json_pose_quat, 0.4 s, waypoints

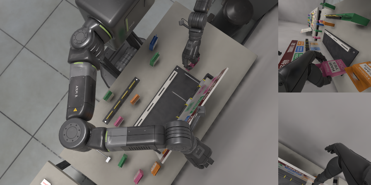R 540 -289 471, 0 0 -100, 100 0 0, 96, tips 15 -12 123, 21 106 124, 4 106 125, -13 107 122, -28 104 102. L 371 79 167, 64 -5 -77, 9 100 1, 50, tips 15 -15 124, 24 -80 125, 7 -80 125, -11 -43 56, -22 -42 51. Base. Camera 325 -340 1302, -8 11 -99, 81 59 0
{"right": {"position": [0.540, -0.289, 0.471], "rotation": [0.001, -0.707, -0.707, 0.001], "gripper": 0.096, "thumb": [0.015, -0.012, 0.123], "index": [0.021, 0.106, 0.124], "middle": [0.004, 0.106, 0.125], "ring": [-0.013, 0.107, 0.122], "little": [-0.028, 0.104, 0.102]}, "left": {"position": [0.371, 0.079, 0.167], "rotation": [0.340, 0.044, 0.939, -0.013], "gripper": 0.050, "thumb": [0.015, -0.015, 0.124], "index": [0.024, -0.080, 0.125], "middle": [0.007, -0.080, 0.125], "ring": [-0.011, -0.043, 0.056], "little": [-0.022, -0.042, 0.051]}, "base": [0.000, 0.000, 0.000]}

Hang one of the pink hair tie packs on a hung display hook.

{"right": {"rotation": [0.001, -0.707, -0.707, 0.000]}, "left": {"position": [0.334, 0.000, 0.189], "rotation": [0.341, 0.001, 0.940, -0.001], "gripper": 0.036, "thumb": [0.016, -0.029, 0.122], "index": [0.024, -0.073, 0.124], "middle": [0.006, -0.073, 0.124], "ring": [-0.011, -0.044, 0.055], "little": [-0.021, -0.041, 0.051]}}
